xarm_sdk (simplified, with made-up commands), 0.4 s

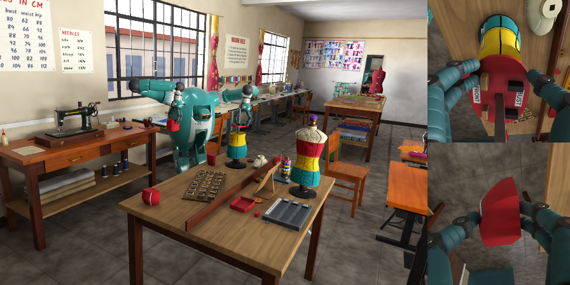R 290 -327 1072, 6 -20 -98, 96 28 1, 44, tips 0 -31 145, 12 29 146, -12 32 146. L 548 68 1076, 5 -14 -99, 97 24 1, 59, tips 0 44 145, 12 -31 146, -12 -32 146. Base. Camera 2066 -1222 1492, -79 55 -27, 56 83 5
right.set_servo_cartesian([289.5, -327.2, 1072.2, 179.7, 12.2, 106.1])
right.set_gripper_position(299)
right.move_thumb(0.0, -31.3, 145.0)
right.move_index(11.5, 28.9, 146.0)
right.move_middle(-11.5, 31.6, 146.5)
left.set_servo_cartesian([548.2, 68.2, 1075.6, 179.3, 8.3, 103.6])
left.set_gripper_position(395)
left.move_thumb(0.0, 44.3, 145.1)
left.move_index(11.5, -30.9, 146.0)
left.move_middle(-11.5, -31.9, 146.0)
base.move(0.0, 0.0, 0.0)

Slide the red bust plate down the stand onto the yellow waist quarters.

right.set_servo_cartesian([289.4, -327.4, 1072.0, 179.7, 12.2, 106.1])
right.set_gripper_position(200)
right.move_thumb(0.0, -15.4, 140.8)
right.move_index(11.5, 17.3, 143.0)
right.move_middle(-11.5, 17.0, 142.8)
left.set_servo_cartesian([547.0, 67.4, 1076.8, 176.2, 8.2, 103.3])
left.set_gripper_position(334)
left.move_thumb(0.0, 37.8, 145.0)
left.move_index(11.5, -28.9, 145.6)
left.move_middle(-11.5, -30.8, 145.9)
base.move(0.0, -0.1, 0.0)
